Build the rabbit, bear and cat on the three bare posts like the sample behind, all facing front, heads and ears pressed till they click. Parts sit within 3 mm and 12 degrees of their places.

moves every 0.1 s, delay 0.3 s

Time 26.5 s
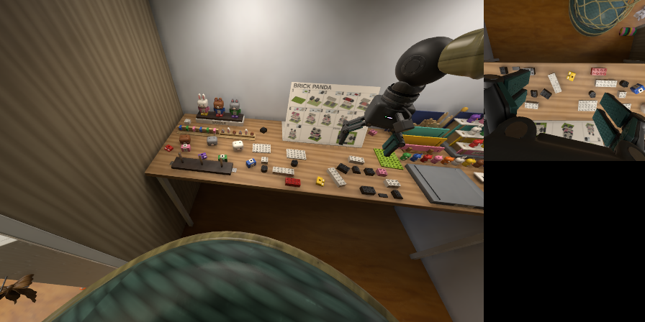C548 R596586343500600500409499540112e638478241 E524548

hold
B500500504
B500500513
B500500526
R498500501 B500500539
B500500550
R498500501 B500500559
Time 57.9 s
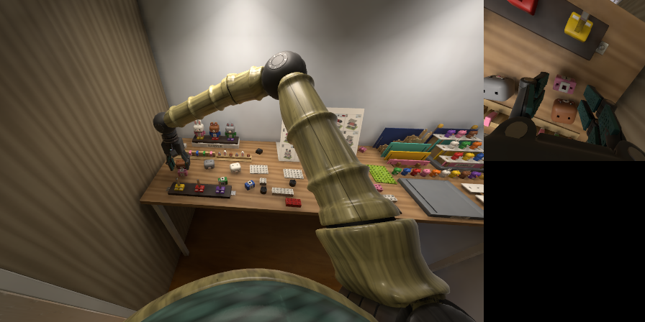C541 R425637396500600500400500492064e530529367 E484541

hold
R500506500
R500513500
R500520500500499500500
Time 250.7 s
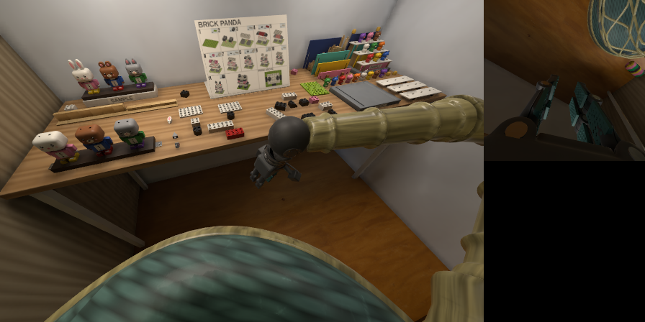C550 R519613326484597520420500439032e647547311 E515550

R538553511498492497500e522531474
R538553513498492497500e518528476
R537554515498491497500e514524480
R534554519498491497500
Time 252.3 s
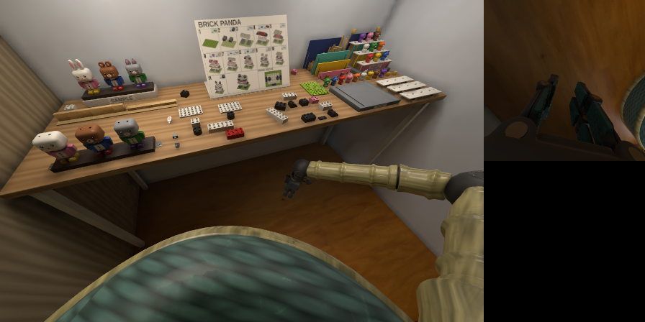C550 R570709366495600501462499407032e658594301 E515550

R509553540501496498500e466532521
R507556534501498499500e465536517
R505559526501499499500e465541511
R502559517e467541506
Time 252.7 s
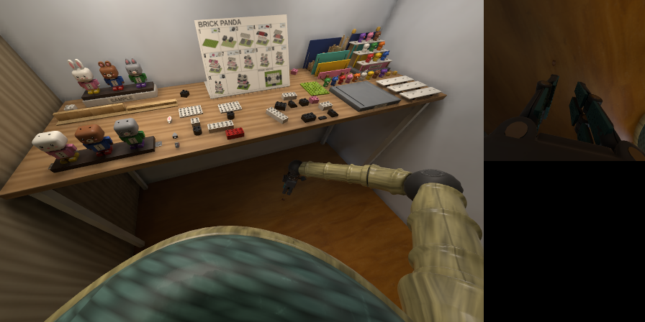C550 R577735385499600499474499404032e645606312 E515550

R499555508502500500500e470538503
R498541504e477528501
R497525502e485517500
R497510502e493508500
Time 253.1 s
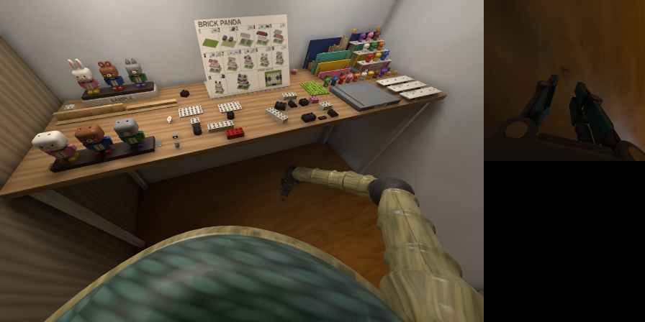C550 R579761394500600498476498403032e630623317 E515550

hold
hold
hold
R499508500500500500497
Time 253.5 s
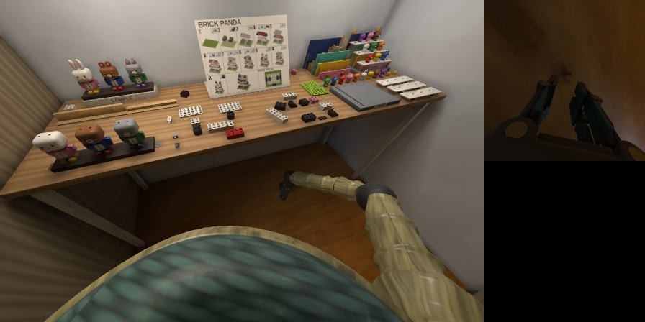C550 R579771395500600500476500403032e623633317 E515550

R500517499
R500526497500500500497
R500528498e484521497
R499522499e487518497
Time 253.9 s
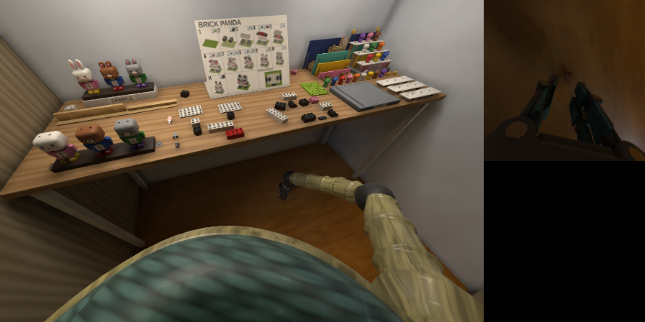C550 R579774395500600500476500403029e622633317 E515550

R499513499501500499471e492510498
R499504501
R500501500500500500500
R501501500
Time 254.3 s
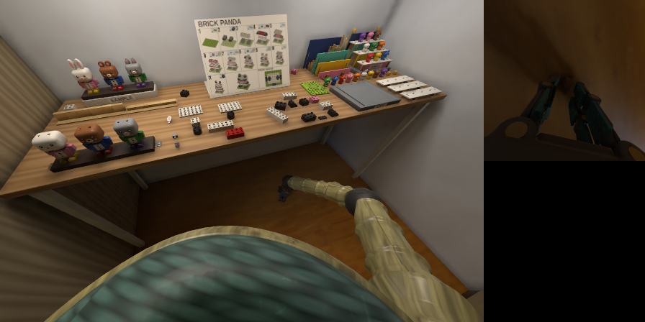C550 R579783394500600499476499403029e616641316 E515550

R501499500
R501492500
R500481500
R500462499e526472502
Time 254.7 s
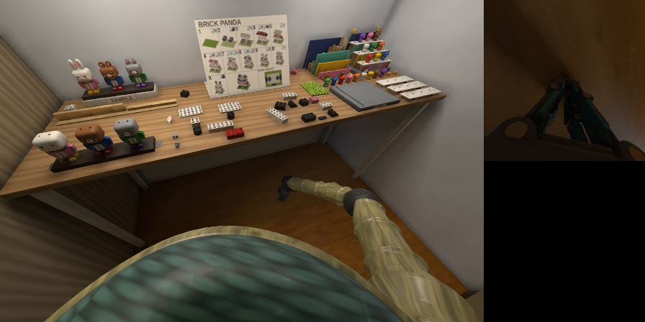C550 R579784394500600500476500403011e615642316 E515550

R500446497e535462500
R502435491e541455497
R502433484e542453493
R504435475e542454488
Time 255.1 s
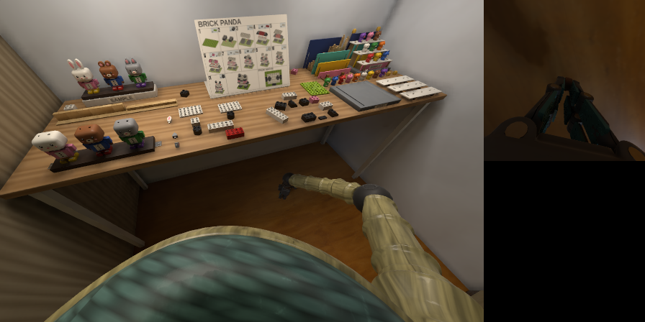C550 R579772393500600501476501403011e621635316 E515550

R504438468e541455483
R505440464499499500500e539458479
R505441463498498500500e537462475
R505440462498497500500e535462473
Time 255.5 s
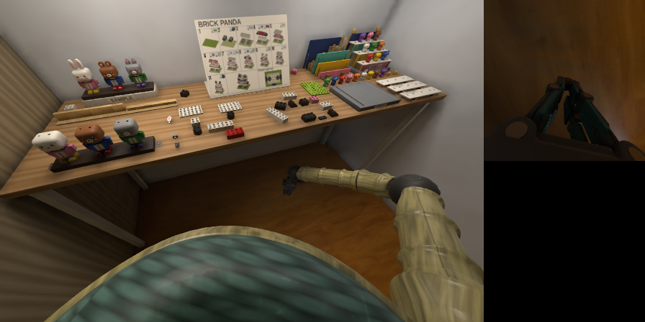C550 R580748387500600501476501403011e639615313 E515550

R505441462499497500500e532463472
R505440462499496500500e530463470
R504440464498496500500e527464470
R504438467498496500500e524465470
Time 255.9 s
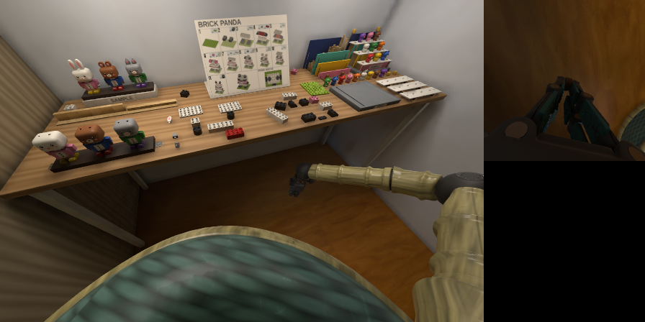C550 R582722372500600501478501402011e656598303 E515550

R503437470499496500500e522466469
R503434475499496500500e519467471
R502432480499496500500
R501432484498496500500e512468476
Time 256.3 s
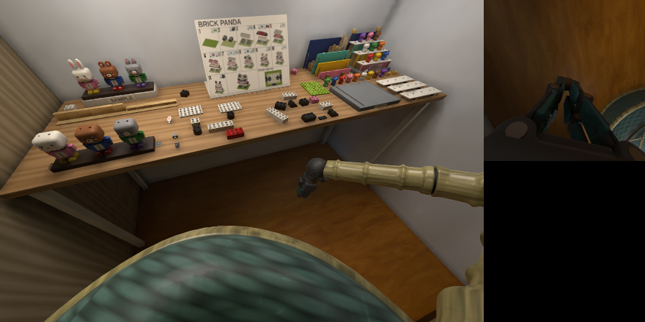C550 R584692355500600501485501401011e668582290 E515550

R501431489499496500500e509471478
R500431494499496500500e506471482
R499430498499496500500e503469486
R499429501499496500500e500471490
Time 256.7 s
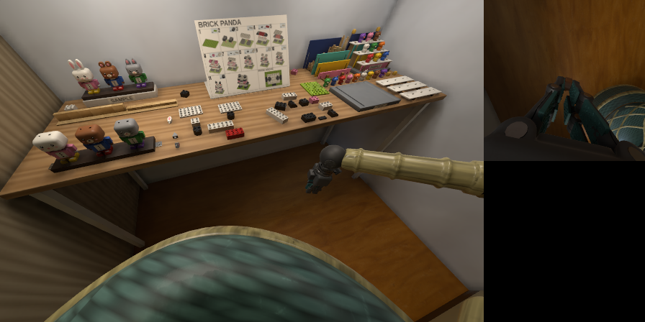C550 R585667347500600501490501401011e675568277 E515550

R499429503499496500500e498472493
R499429504499496500500e496472495
R498429505499496500500e495470496
R498429505499496500500e494470497
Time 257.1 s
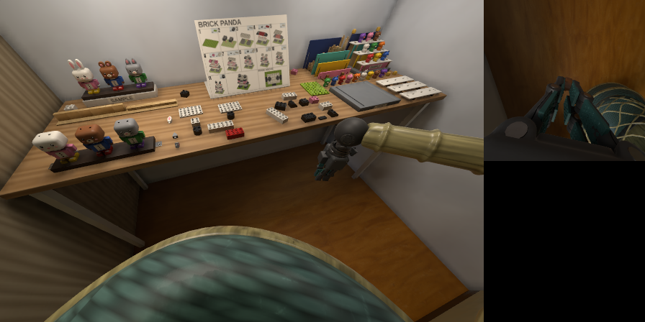C550 R585634346500600501496501400011e677556270 E515550

R498429505500496499500e493471498
R498429506500496499500e492472500
R497430510499496500500e489472505
R494435522499496500500e484472515
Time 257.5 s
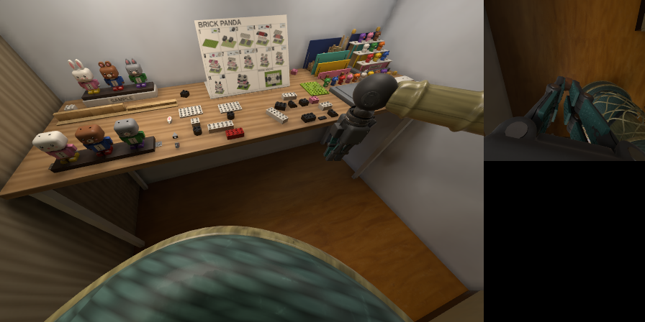C550 R585603347500600501502501400011e675543267 E515550

R490442534500497500500e478473525
R486454548500497500500e472475536
R484467557500497500500e467480544
R484479562e466486545
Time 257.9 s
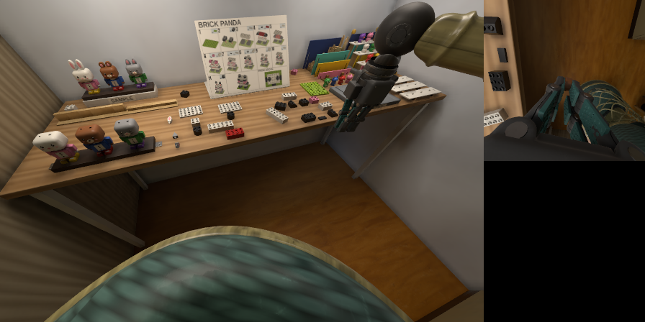C550 R584578352500600500507500400011e671531270 E515550

R485488558e468491541
R488493544e475495531
R491496528e483497520
R496497513e492499509
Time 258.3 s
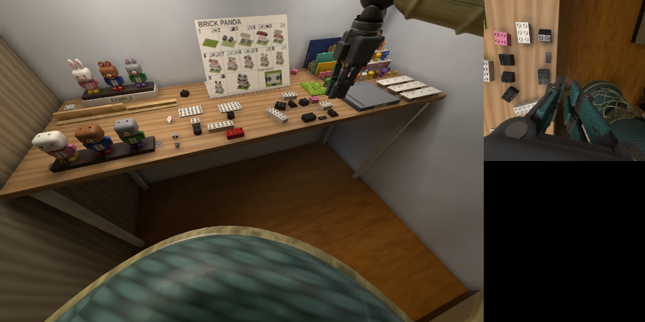C550 R577562378500600499510499401011e658523287 E515550

R499498505501499500500
hold
R499500500
hold
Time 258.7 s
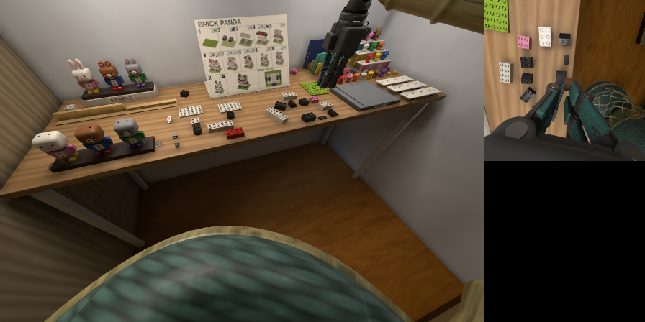C550 R574560388500600500510500401011e650521296 E515550

hold
B500500502
B500500508
B500500518
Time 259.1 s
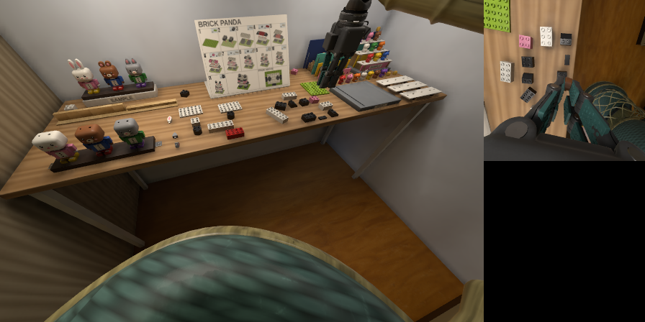C550 R574560388500600501511501401011e650521296 E515550

B500500529
R498500501 B500500538
B500500546
R498500501 B500500554
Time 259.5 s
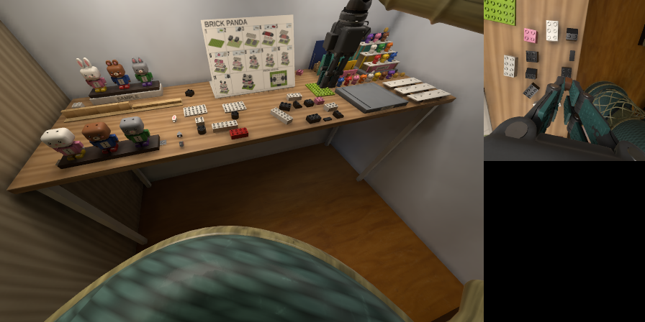C550 R574560388500600501511501401011e651521294 E515550

B500500562
B500500568
B500500573
R499499500 B500500577
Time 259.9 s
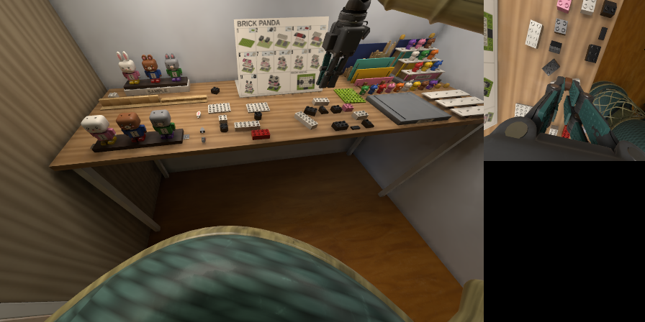C550 R573560389500600500511501401011e651521293 E515550

B500500580
B500500581
B500500581
R499500500 B500500580
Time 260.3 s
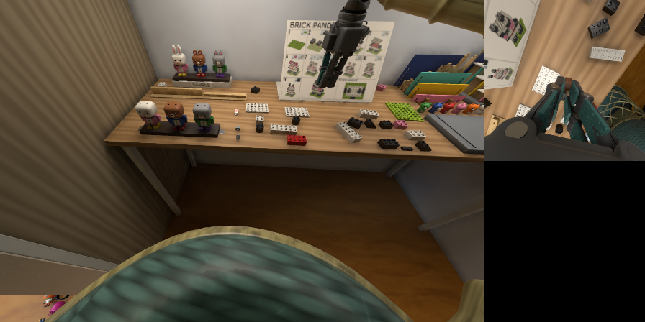C550 R573560389500600500511500401011e651521292 E515550

B500500577
B500500574
B500500570
B500500564
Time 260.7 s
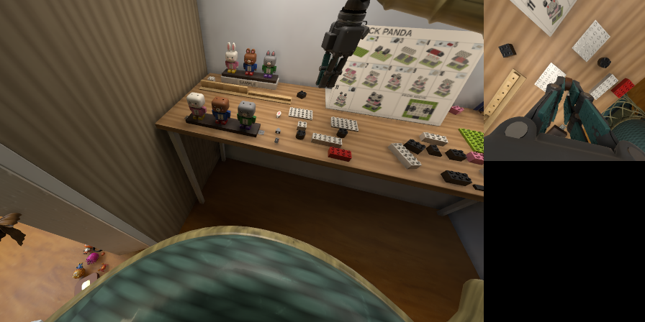C550 R573560389500600500511500401011e651521292 E515550

R500499499 B500500557
B500500549
R501500499 B500500541
B500500531
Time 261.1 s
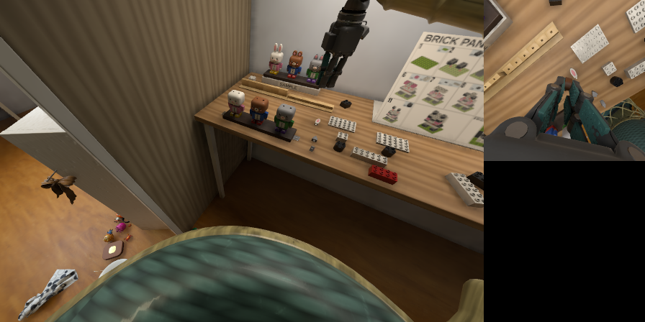C550 R573560389500600500511500401011e651521293 E515550

B500500522
R501499499 B500500512
R502499499
hold
